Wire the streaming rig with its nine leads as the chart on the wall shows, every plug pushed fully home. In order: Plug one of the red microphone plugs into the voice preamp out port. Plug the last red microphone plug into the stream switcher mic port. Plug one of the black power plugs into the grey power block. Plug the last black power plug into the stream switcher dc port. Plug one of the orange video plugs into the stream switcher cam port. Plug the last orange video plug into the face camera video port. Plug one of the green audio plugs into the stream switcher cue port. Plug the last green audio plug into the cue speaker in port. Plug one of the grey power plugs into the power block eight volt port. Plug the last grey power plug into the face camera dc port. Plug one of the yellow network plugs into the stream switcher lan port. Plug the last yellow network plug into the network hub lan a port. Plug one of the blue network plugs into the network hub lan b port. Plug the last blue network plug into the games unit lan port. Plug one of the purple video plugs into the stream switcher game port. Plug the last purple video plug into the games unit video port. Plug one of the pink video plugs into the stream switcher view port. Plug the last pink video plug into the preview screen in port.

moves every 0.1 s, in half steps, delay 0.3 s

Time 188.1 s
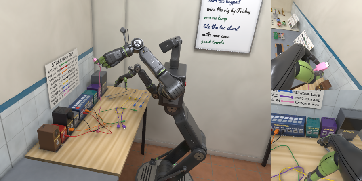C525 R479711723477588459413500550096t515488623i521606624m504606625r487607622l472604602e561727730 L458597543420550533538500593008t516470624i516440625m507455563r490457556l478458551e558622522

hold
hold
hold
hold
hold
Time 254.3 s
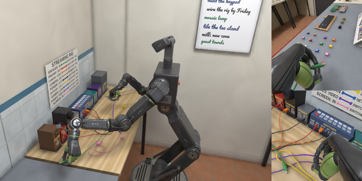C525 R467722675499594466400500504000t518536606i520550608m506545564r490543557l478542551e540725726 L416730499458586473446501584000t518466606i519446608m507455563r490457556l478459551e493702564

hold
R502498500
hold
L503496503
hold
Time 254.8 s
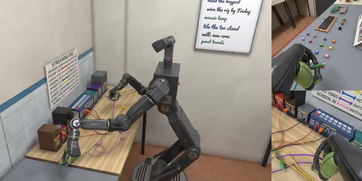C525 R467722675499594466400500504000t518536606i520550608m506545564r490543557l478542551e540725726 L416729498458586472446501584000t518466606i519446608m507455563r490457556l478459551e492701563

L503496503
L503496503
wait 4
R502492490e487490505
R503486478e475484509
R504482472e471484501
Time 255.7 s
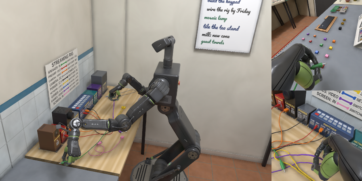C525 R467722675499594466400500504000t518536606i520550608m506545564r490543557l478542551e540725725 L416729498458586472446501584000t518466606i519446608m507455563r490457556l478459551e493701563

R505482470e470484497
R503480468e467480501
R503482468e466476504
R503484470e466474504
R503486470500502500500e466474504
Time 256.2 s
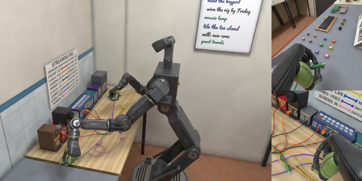C525 R467719669499594466400500504000t518536606i520550608m506545564r490543557l478542551e535722726 L416729498458586472446501584000t517466606i519446608m507455563r490457556l478459551e493701563

R503488468e467474501
R504488466e467474499
R504490466e467474499
R504492466e468472497
R503492468e468472497
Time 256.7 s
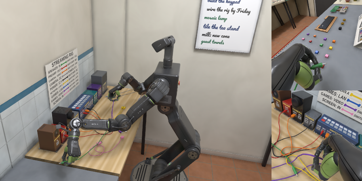C525 R467715660498594466400500505000t518536606i520550608m506545564r490543557l478542551e526716727 L416729498458586472446501584000t517466606i519446608m507455563r490457556l478459551e493701563

R502492474e472472498
R501496486e484484498
R503496497
hold
hold
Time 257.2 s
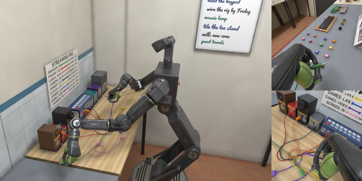C525 R468714651499594466400500504000t518536606i520550608m506545564r490543557l478542551e518709727 L416729498458586472446501584000t517466606i519446608m507455563r490457556l478459551e493701563

hold
hold
R503490495e489490495
R503482486e479480493
R504478482e476474490
R504476482e476474488
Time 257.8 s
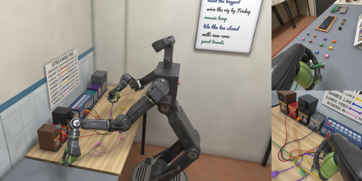C525 R468713650499594466400500504000t518536606i520550608m506545564r490543557l478542551e518708727 L416729498458586472446501584000t517466606i519446608m507455563r490457556l478459551e493701563

R506476483e476474488
R506478483e476474488
R504478484e478474489
R503480486502498500500e480476489
R504486493e487484493
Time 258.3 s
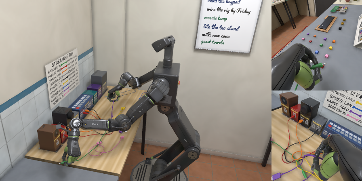C525 R468708646499594466400500504000t518536606i520550608m506545564r490543557l478542551e512702725 L416729498458586472446501584000t517466606i519446608m507455563r490457556l478459551e493701563

R502494499500500500500e495494497
hold
hold
hold
hold
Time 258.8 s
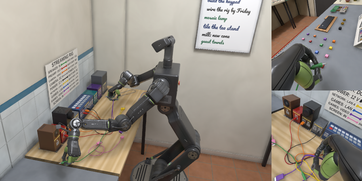C525 R469705642499594466400500504000t518536606i520550608m506545564r490543557l478542551e508698723 L416729498458586472446501584000t517466606i519446608m507455563r490457556l478459551e493701563

hold
hold
hold
L500478508500500502500
L498458518497502505500t503482489
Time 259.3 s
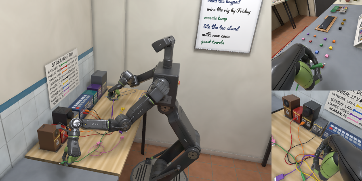C525 R468705642499594466400500504000t518536606i520550608m506545564r490543557l478542551e508698723 L416729498458586472446501584000t517466606i519446608m507455563r490457556l478459551e493701563

L494434527496504507500
L492420533496504507500e493492503
L489408537494504509500
L491408537493504511500
L489406539495504511500
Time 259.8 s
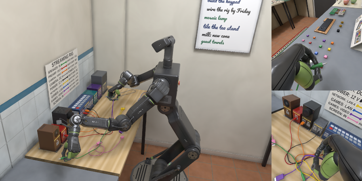C525 R468705642499594466400500504000t518536606i520550608m506545564r490543557l478542551e508698723 L415722501455585472447500585000t518466606i519446608m507455563r490457556l478459551e493702565

L489406539495504511500
L489406539493504511500
L491408539494504509500
L489410539496504509500
L487414538495506511500
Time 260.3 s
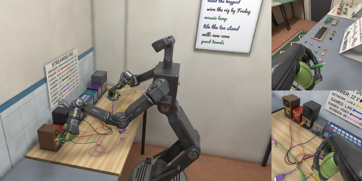C525 R468705642499594466400500504000t518536606i520550608m506545564r490543557l478542551e508698723 L411697511446578469450499587000t518466606i519446608m507455563r490457556l478459551e489698567

L487422540493506511500
L486430542494504509500e481470512
L485438540496504509500
L483442537496506509500
L483446537496506509500
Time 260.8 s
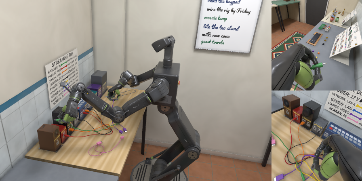C525 R468705642499594466400500504000t518536606i520550608m506545564r490543557l478542551e508698723 L407675521438571468454500589000t518466606i519446608m507455563r490457556l478459551e482691571

L485448538496504507500
L485450540496506507500
L483450539496506509500
L483450537496506509500
L485450538496504509500
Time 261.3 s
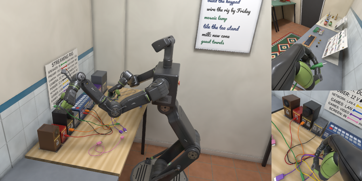C525 R468705642499594466400500504000t518536606i520550608m506545564r490543557l478542551e508698723 L402660531432565468458500591000t518466606i519446608m507455563r490457556l478459551e478683576

L485450538498504510500
L483450539498506510500
L485448540496506507500
L485448540496506507500
L485448538496504509500
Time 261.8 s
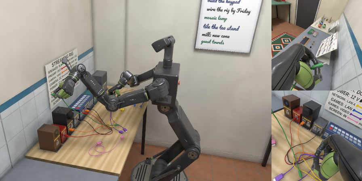C525 R468705642499594466400500504000t518536606i520550608m506545564r490543557l478542551e508698723 L396647541425559469462500592000t518466606i519446608m507455563r490457556l478459551e474676581

L485450538498504510500
L485450538498506510500
L485450538496506509500
L486458534496504507500
L490466526499504506500
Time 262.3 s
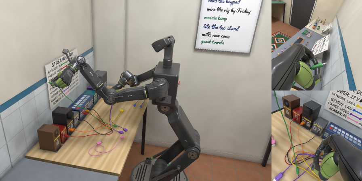C525 R468705642499594466400500504000t518536606i520550608m506545564r490543557l478542551e508698723 L391634551420552471466500594000t518466606i519446608m507455563r490457556l478459551e471667588

L496480516
hold
L504496501
hold
hold
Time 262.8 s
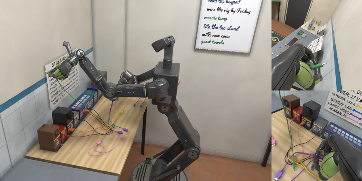C525 R468705643499594466400500504000t518536606i520550608m506545564r490543557l478542551e508698723 L387625558416547473470500595000t518466606i519446608m507455563r490457556l478459551e471660592

hold
hold
L506496501
hold
hold
hold
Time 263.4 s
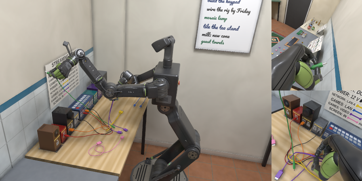C525 R468705642499594466400500504000t518536606i520550608m506545564r490543557l478542551e508698723 L387625558416547474470500595000t518466606i519446608m507455563r490457556l478459551e471660592

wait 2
R509498488494500501500e497494503
R514500475489500502500e495490503
R518500467487500501500e497498495
R520498466485500501500
R520498466484500500500
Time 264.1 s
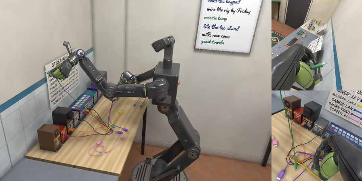C525 R469705640499593464400500504000t518536606i520550608m506545564r490543557l478542551e508697723 L387625558416547473470500595000t518466606i519446608m507455563r490457556l478459551e471660592

R521500464484500500500
R521500464485500501500
R522500466485500501500
R522502466483500502500
R524504469483500502500
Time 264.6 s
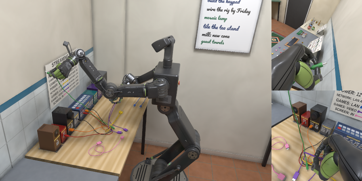C525 R474705630498588452400500504000t518536606i520550608m506545564r490543557l478542551e509700720 L387625558416547473470500595000t518466606i519446608m507455563r490457556l478459551e471660592

R526504469484500500500
R528504469484500500500i501495496
R528506469482500500500
R527506471484500500500
R524506475485500501500
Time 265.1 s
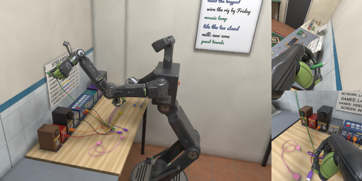C525 R479706621498580439400500504000t518536607i520550608m506545564r490543557l478542551e512706715 L387625558416547473470500595000t518466606i519446608m507455563r490457556l478459551e471660592

R521504480487500501500e513516495
R513502489492500500500e506508499
Re502502500
hold
hold
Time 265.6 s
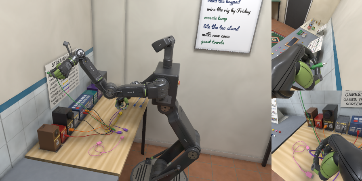C525 R485708613498571430400500503000t518536606i520550608m506545564r490543557l478542551e518713712 L387625558416547474470500595000t518466606i519446608m507455563r490457556l478459551e471660592

hold
hold
hold
hold
hold
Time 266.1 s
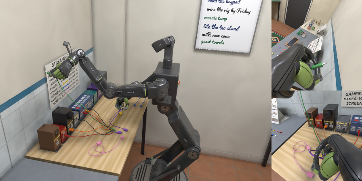C525 R485708613498570429400500504000t518536606i520550608m506545564r490543557l478542551e518713712 L387625558416547474470500595000t518466606i519446608m507455563r490457556l478459551e471660592

L516488512499502504500
L530476523496506507500
L540468532496512509500e501522494
L547462536497514512500
L549460536497514512500
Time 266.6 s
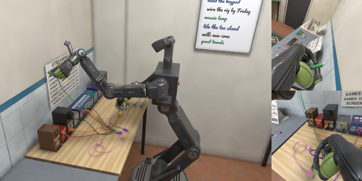C525 R485708613498571429400501504000t518536606i520550608m506545564r490543557l478542551e518713712 L389623559415545474471499596000t518466606i519446608m507455563r490457556l478459551e471661592

L549460538497514512500
L548462540497514512500
L548462540497514514500
L549460538499514514500
L549458538499514512500
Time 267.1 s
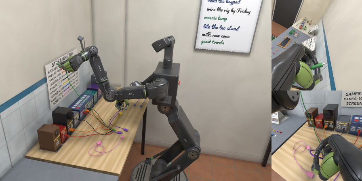C525 R485708613498571429400500504000t518536606i520550608m506545564r490543557l478542551e518713712 L400613569408535484483500599000t518466606i519446608m507455563r490457556l478459551e471666592

L547458538499514512500
L545460535499514512500
L540458532499512512500
L535456527500510510500
L527454518500506508500
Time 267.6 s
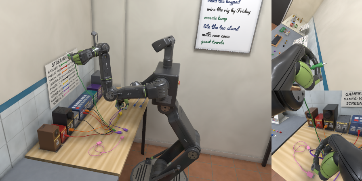C525 R485708613498571429400500504000t518536606i520550608m506545564r490543557l478542551e518713712 L412603580403524496496500600000t518466606i519446608m507455563r490457556l478459551e471666596

L520454511501504506500e498472500
L513458505501502506500
L510460502499502506500
L506462501499502504500
L506462499
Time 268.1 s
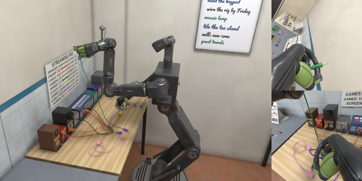C525 R485708613498570429400500504000t518536606i520550608m506545564r490543557l478542551e518713712 L419592585401516503503500600000t518466606i519446608m507455563r490457556l478459551e471660598

R503498503 L506464499499500504500
L506468499
L504480501
hold
hold
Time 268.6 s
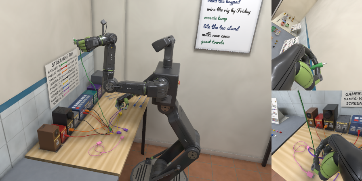C525 R485708613498571429400500504000t518536606i520550608m506545564r490543557l478542551e518713713 L419582584401513504504501600000t518466606i519446608m507455563r490457556l478459551e470653599

hold
hold
hold
hold
hold
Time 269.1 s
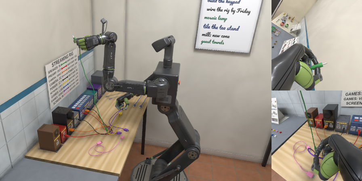C525 R485708613498571429400501504000t518536606i520550608m506545564r490543557l478542551e518713713 L419581584401513504504501600000t518466606i519446608m507455563r490457556l478459551e471651599

hold
hold
hold
hold
hold
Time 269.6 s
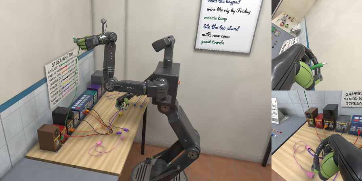C525 R485708613498571429400500504000t518536606i520550608m506545564r490543557l478542551e518713713 L419581584401512504504501600000t518466606i519446608m507455563r490457556l478459551e471651599

hold
hold
hold
hold
hold
